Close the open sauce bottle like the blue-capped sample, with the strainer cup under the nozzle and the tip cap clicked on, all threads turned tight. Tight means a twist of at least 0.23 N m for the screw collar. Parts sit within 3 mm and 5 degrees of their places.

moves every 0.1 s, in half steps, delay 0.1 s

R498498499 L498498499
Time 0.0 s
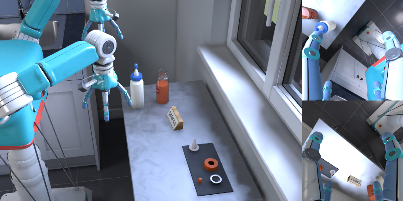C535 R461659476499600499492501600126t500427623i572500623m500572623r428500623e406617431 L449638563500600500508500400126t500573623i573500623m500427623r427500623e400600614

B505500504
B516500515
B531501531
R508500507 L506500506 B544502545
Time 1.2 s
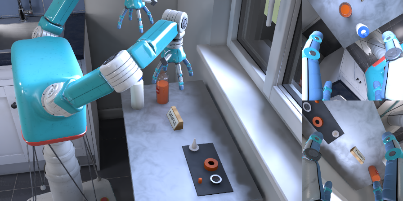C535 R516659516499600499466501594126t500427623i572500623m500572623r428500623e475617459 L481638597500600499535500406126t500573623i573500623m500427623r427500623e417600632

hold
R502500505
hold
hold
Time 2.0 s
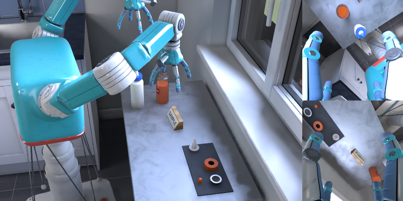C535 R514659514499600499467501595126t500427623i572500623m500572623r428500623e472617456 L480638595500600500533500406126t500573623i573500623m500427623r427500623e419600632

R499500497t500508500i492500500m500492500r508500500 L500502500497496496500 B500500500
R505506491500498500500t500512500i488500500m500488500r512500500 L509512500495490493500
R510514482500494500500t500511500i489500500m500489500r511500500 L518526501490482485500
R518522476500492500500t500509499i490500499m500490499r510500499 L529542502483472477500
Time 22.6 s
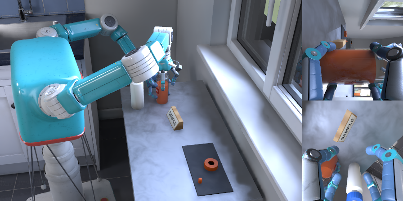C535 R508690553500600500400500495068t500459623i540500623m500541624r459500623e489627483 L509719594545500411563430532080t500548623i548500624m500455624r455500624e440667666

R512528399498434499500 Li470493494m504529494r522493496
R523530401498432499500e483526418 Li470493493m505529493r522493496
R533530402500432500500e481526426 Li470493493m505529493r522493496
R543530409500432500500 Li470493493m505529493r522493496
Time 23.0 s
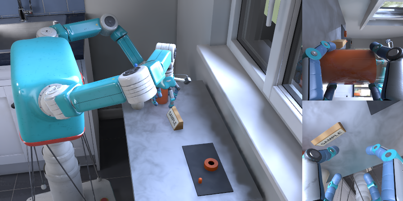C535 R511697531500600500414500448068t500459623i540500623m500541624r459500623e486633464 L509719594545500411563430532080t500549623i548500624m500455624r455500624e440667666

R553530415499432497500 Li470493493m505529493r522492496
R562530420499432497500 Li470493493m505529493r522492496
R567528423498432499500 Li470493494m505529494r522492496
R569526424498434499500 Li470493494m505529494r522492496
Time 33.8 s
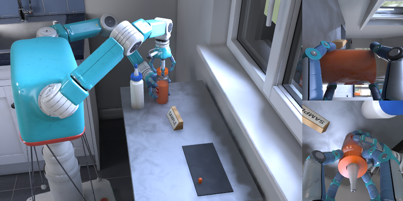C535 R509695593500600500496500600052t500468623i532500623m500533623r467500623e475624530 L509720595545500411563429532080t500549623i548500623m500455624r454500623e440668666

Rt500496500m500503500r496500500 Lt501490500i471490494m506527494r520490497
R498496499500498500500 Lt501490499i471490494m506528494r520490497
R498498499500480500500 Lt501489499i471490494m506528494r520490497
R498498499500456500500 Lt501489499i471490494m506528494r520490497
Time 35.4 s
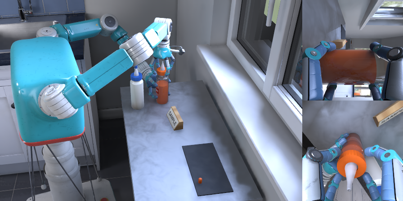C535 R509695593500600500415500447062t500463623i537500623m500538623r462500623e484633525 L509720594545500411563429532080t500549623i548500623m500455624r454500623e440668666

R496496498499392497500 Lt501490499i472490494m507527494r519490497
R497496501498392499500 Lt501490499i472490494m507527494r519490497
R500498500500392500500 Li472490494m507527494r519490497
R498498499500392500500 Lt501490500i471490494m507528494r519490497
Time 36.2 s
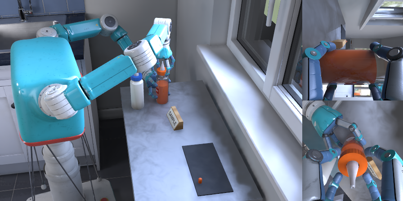C535 R509695593500600500546500411062t500463623i537500623m500538623r462500623e487639523 L509720595545500411563429532080t500549623i548500623m500455624r454500623e440668666

R498496499498392499500 Lt501490499i472490494m507528494r519490497
R498496499500392500500e503506499 Lt501490499i471490494m507528494r519490497
R498498499501392498500 Lt501490499i471490494m507527494r519490497
R498498499501392498500 Lt501490499i472490494m507527494r519490497
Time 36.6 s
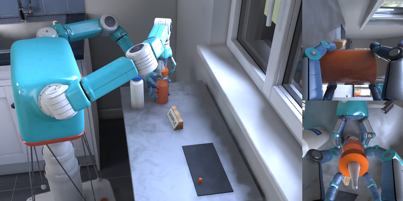C535 R509695593500600500598500480062t500463623i537500623m500538623r462500623e488642523 L509720595545500411563429532080t500549623i548500623m500455624r454500623e440668666

R498498499500390500500 Lt501490499i472490494m507528494r519490497
R498496499500392500500t500502500i498500500m500498500r502500500 Lt501490499i471490494m507528494r519490497
R498496499499408497500t500505500i496500500m500490500r510500500 Lt501490499i472490494m507527494r519490497
R497498501499430497500i496500500m500495500r507500500 Li472490494m507527494r519490497
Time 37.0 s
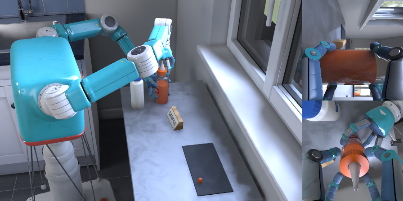C535 R509695592500600500588500548062t500463623i537500623m500538623r462500623e489644523 L509720594545500411563429532080t500549623i548500623m500455624r454500623e440668666

R497498501500460500500t500504500i496500500m500495500 Li472490494m507527494r519490497
Rt500504500i496500500m500501500r504500500 Lt501490500i472490494m507528494r519490497
R496496498500498500500t500504500i496500500 Lt501490500i471490494m507528494r519490497
Rt500503499i495500499m500494498r505500498 Lt501490500i472490494m507528494r519490497
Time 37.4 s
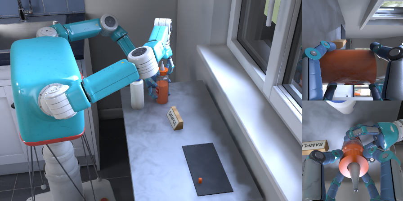C535 R509695593500600500559500580051t500469623i533500623m500532623r470500623e489645523 L509720594545500411563429532080t500549623i548500623m500455624r454500623e440668666

Rt500510497i483500495m500481494r517500494 Lt501490499i472490494m507528494r519490497
R498498499500514500500t500518492i472500488m500470487r528500487 Lt501490499i472490494m507528493r519490497
R498500499500530500500t500521491i469500485m500468485r531500484 Lt501490499i472490494m507528493r519490497
R498498499500560500500t500520491 Lt501490499i472490494m507528493r519490497
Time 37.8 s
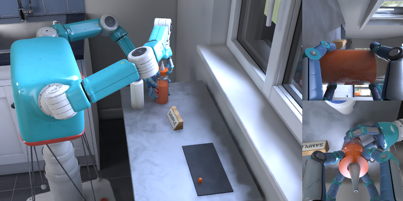C535 R509695593500600500562500578046t500472622i531500623m500531623r472500623e489645523 L509720594545500411563429532080t500549623i548500623m500455624r454500623e440668666

R498498499500590500500 Lt501490499i472490494m507527494r519490497
R498498499500604500500e495486504 Lt501490499i472490494m507527494r519490497
R498498499500608500500 Lt501490499i471490494m507527494r519490497
R498498499502608501500 Lt501490499i472490494m507527494r519490497
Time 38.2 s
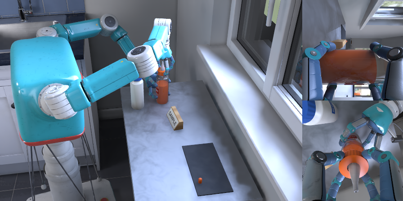C535 R509695593500600500595500531045t500472622i530500622m500530622r472500622e489643523 L509720594545500411563429532080t500549623i548500623m500455623r454500623e440668666

R498498499502608501500 Lt501490499i472490494m507527494r519490497
R498498499499608502500 Lt501490499i471490494m507527494r519490497
R498498499499608502500 Lt501490499i471490494m507528493r519490497
R498498499500608500500 Lt501490499i471490494m507528494r519490497
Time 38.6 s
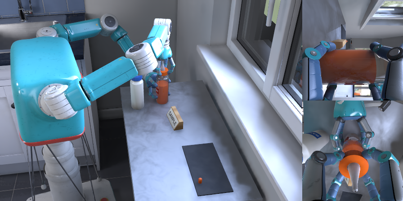C535 R509695593500600500593500463045t500472622i531500622m500530622r472500622e488641523 L509720594545500411563429532080t500549623i548500623m500455623r454500623e440668666

R499496497502608501500e494482499 Lt501490499i472490494m507527494r519490497
R499496497502608501500 Lt501490499i472490494m507527494r519490497
R498496499500610500500 Lt501490500i472490495m507528494r519490498
R498496499500610500500 Lt501490499i472490494m507529493r519490497
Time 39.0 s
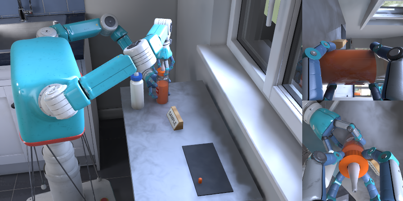C535 R509695593500600500529500404045t500472622i530500622m500530622r472500622e487638524 L509720594545500411563429532080t500549623i548500623m500455623r454500623e440667666

R498496499500608500500 Lt501490499i472490494m507528493r519490497
R498496499500608500500 Lt501490499i472490495m507528494r519490497
R498496499500608500500 Lt501490499i473490495m507528494r519490497
R498496499502608501500 Lt501490499i473490495m507528494r519490497
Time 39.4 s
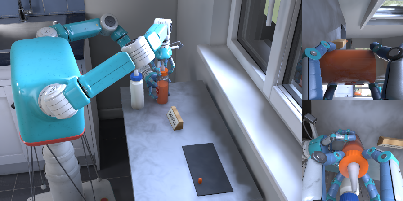C535 R509695593500600500452500412045t500472622i530500622m500530622r472500622e485635524 L509720594545501411563429531079t500549623i548500623m500455623r454500624e440667666

R498496499502608501500i470499485r530499485 Lt501490499i472490495m507528494r519490497
R496496498500608500500e487480507 Lt501490500i472490495m507528494r519490497
R496496500500608500500 Lt501490500i472490495m507528494r519490497
R496496500500608500500i470499486r530499485 Lt501490499i472490495m507528494r519490497
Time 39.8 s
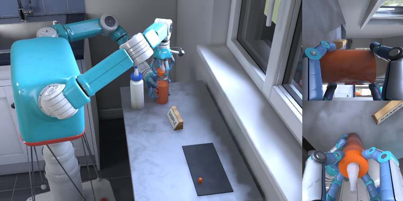C535 R509695593500600500404500473045t500472622i530500622m500530622r472500622e483632525 L509720594545501411563429531079t500549623i548500623m500455623r454500623e440667666

R498496499500608500500i470499486r530499485 Lt501490499i472490495m507528494r519490497
R498494499500610500500i470499486r530499485 Lt501490499i472490495m507528494r519490497
R496494500500610500500i470499486r530499485 Lt501490499i472490495m507527494r519490497
R496496500502608501500i470498486r530498485 Lt501490499i472490495m507527494r519490497
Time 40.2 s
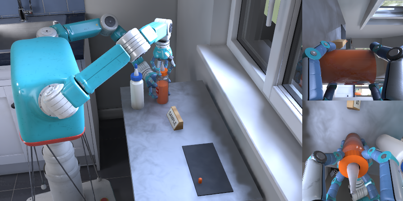C535 R509695593500600500413500550045t500472622i530500622m500530622r472500622e480629527 L509719594545500411563429531079t500548623i548500623m500455623r454500623e440668666

R496496500502606501500t500517493i474499489m500473489r526499488 Lt501490499i472490495m507527494r519490497
R496496498500598500500t500507498i488499497m500488497r512499497e482482513 Lt501490499i472490495m507527494r519490497
R497494501500584500500t500499500i501500500m500501500r499500500 Lt501490499i472490495m507527494r519490497
R497494501500552500500t500498500i502500500m500501500r498500500 Lt501490499i472490494m507527494r519490497
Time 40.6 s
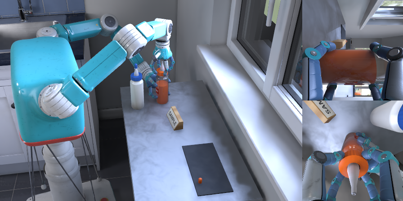C535 R509695592500600500473500596046t500472622i531500622m500531623r472500623e477626529 L509719594545500411563429532079t500548623i548500623m500455623r454500623e440668666

R498496499t500497500i503500500m500502500r498500500 Lt501490499i472490494m507526494r519490497
R498496499500504500500t500497500i503500500m500503500r497500500 Lt501490499i472490494m507526494r519490497
Rt500494500i504500500m500505500r494500500 Lt501490499i472490494m507527494r519490497
Ri504500500m500504500r493500499 Lt501490499i471490494m507527494r519490497
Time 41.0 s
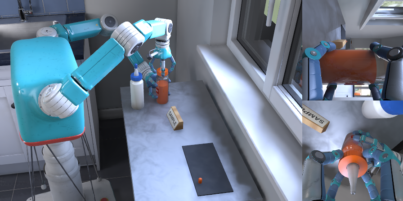C535 R509695593500600500496500600052t500468623i533500623m500533623r468500623e476625530 L509720595545500411563429532079t500549623i548500623m500455623r454500623e440668666

R498498499500486500500r496500500 Lt501490499i471490494m507527494r518490497
R498498499500464500500 Lt501490499i472490494m507526494r518490497
R499498497500438500500 Lt501490500i472490495m507526495r518490498
R498496499501414498500t500499500 Lt501490499i472490494m507527494r518490497
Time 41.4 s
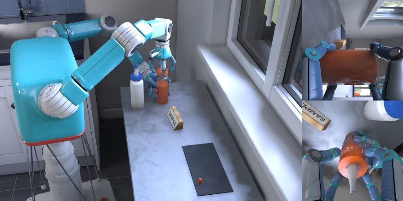C535 R509695593500600500484500599061t500463623i537500623m500537623r462500623e477626530 L509720595545500411563429532080t500549623i548500623m500455623r454500623e440668666

R496496498501398498500t500499501 Lt501490499i471490494m507527494r518490497
R498498499499394497500 Lt501490499i471490494m507527494r518490497
R498498499499394497500 Lt501490499i471490494m508527494r518490497
R498496499498394499500 Li472490494m508527494r518490497
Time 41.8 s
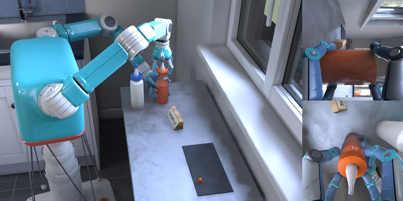C535 R509695593500600500424500565062t500462623i537500623m500537623r462500623e480628527 L509720594545500411563429532080t500549623i548500623m500455623r454500623e440668666

R498496499500394500500 Li472490494m508527494r518490497
R498498499500394500500 Li471490494m508527494r518490497
R498498499501394498500 Li471490494m508527494r518490497
R498496499499394497500e506510497 Li471490494m508527494r518490497
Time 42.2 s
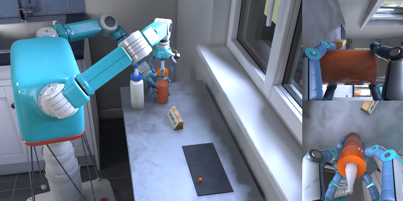C535 R509695593500600500400500493062t500462623i537500623m500537623r462500623e483632525 L509720594545500411563429532080t500549623i548500623m500455623r454500623e440668666

R498496499498404499500t500506500i492500501m500495500r505500500 Lt501490500i472490495m508527495r518490498
R497496501500422500500i491500501 Lt501490500i472490495m508527495r518490498
R498498499500450500500t500506500i495500500m500495500r505500500 Lt501490500i471490495m508527494r518490498
R498496499501478498500t500506500i495500500m500495500r505500500 Lt501490499i470490494m508529493r518490497
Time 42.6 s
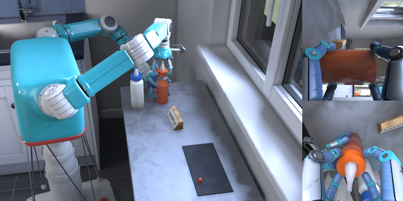C535 R509695593500600500428500431055t500466624i532500624m500534623r465500623e484634525 L509720595545500411563429532080t500549623i548500623m500455624r454500623e440668666

Rt500501500m500495500r505500500 Lt501490499i470490494m508529493r518490497
R496498498500500500500t500505498i492500498m500494498r507500498 Lt501490499i471490494m508528493r519490497
R496498498t500514494i481500492m500483493r519500493 Lt501490500i472490495m508527494r518490498
Rt500522491i471500486m500474488r529500487 Lt501490500i472490495m508528494r518490498
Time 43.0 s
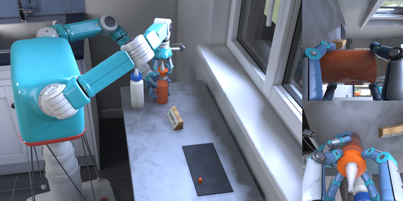C535 R509695593500600500435500424048t500468624i529500624m500530623r468500624e485634524 L509720594545500411563429532079t500548623i548500623m500455624r454500623e440668666

R497496501500502500500t500522491i471500486m500473488r530500487 Lt501490499i472490494m508528493r518490497
R498496499500516500500t500522490i471500485m500472487r531500485 Lt501490499i471490494m508527494r519490497
R498496499500534500500m500473487 Lt501490499i471490494m508527494r519490497
R496496498500560500500t500521491r530500486 Lt501490499i471490494m508528493r518490497
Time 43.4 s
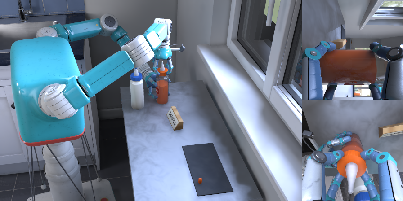C535 R509695593500600500431500427045t500470623i527500623m500529622r469500623e485634525 L509719595545500411563429532079t500548623i548500623m500455624r454500623e440668666

R496496498500580500500m500473488 Lt501490499i471490494m508528493r518490497
R497496501500588500500 Lt501490500i472490495m508528494r518490498
R497496501502588501500 Lt501490499i472490494m508527494r518490497
R498496499502588501500 Lt501490499i472490494m508526494r518490497
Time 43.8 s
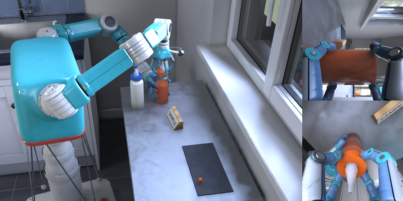C535 R509695593500600500404500472045t500470623i527500623m500529622r469500623e483633525 L509720594545500411563429532079t500548623i548500623m500455623r454500623e440668666

R498496499500588500500e487484507 Lt501490499i472490494m508527494r518490497
R498496499500582500500 Lt501490500i471490495m508528494r518490498
R498496499502570501500 Lt501490500i471490495m508528494r518490498
R498496499502554501500 Lt501490500i472490495m508527494r518490498
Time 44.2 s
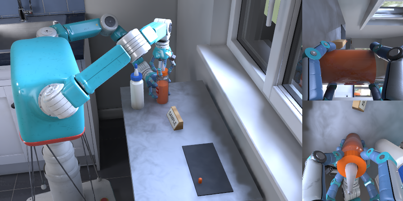C535 R509695593501600500406501534045t500471623i527500622m500529622r469500623e481630526 L509719595545500411563429532080t500549623i548500623m500455623r454500623e440668666

R498496499500540500500 Lt501490499i471490494m508527494r518490497
R497496501500534500500 Lt501490499i471490494m508527494r518490497
R498496499500532500500 Lt501490499i471490494m508528493r518490497
R498496499500532500500 Lt501490499i471490494m508528493r518490497
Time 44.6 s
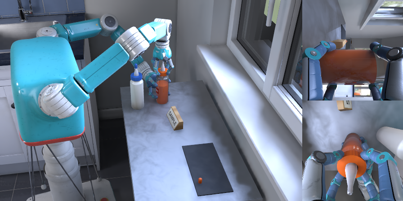C535 R509695593500600500422500563045t500471623i527500622m500529622r469500623e480628527 L509720595545500411563429532080t500549623i548500623m500455623r454500623e440668666

R498496499502532501500 Lt501490499i472490494m508527494r518490497
R498496499502534501500 Lt501490500i472490495m508526495r518490498
R498496499500534500500 Lt501490499i472490495m508527494r518490498
R498496499500534500500 Lt501490500i472490495m508528494r518490498
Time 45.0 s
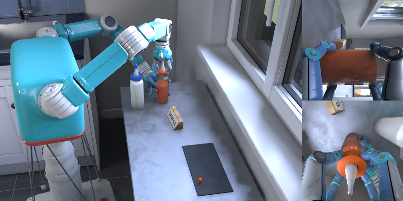C535 R509695593500600500437500578045t500471623i527500622m500529622r469500623e479628528 L509720595545500411563429532080t500549623i548500623m500455623r454500623e440668666

R498494499500532500500i472499486m499473488r530499486 Lt501489499i472490495m508528494r518490498
R498494499500524500500 Lt501489499i472490495m508528494r518490498
R498496499500516500500 Lt501489499i472490495m508527494r518490498
R498496499500496500500 L498496499500500500500t501490499i472490495m508527494r518490498
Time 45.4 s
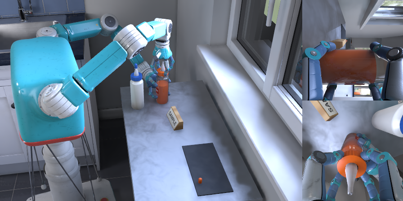C535 R509695592500600499458500591045t500471623i527500622m500529622r469500623e478627528 L509719594544500410563429531080t500549623i548500623m500456623r454500623e440667665

R498496499 L498496499t501490499i471490494m508528494r518490498
Lt501490499i471490494m508527494r518490497
Lt501490499i471490494m508526494r517490497
Lt501490499i471490494m508526494r517490497
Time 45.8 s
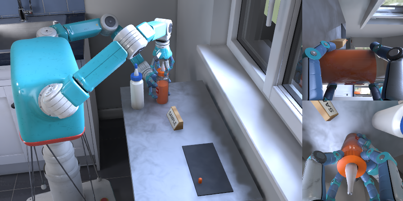C535 R509695592500600499456500590045t500471623i527500622m500529622r469500623e478627528 L509719594544500410564429531079t500549623i548500623m500456623r454500623e440667665

Rt500515495i479499492m499481493r522499492 Lt501490499i471490494m508527494r517490497
Rt500504498i494500498m500494498r507500498 Lt501490499i471490494m508527494r517490498
R498494499t500499500i501500500m500501500r499500500 Lt501490499i471490494m508527494r517490498
Rt500498500i502500500m500502500r498500500 Lt501490499i471490494m508527494r517490498
